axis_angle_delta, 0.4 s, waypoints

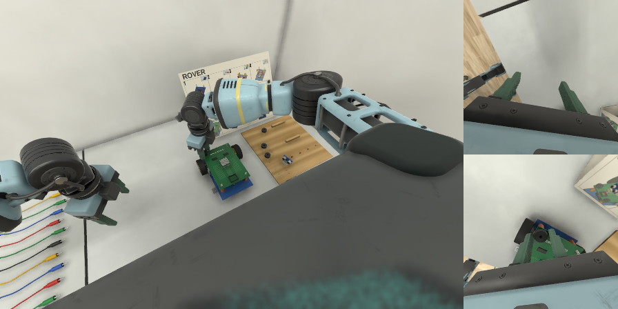R 544 -127 842, 1 0 -100, 68 -73 1, 33. L 432 163 911, 1 0 -100, 88 -47 1, 78. Base. Camera 142 -34 1371, 52 -27 -81, -46 -89 0

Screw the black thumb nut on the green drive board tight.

right position: 0.0 0.0 0.0; rotation: 0.00 0.00 -1.00 6.9; gripper: 0.0
left position: 0.0 0.0 0.0
base: 0.0 0.0 0.0
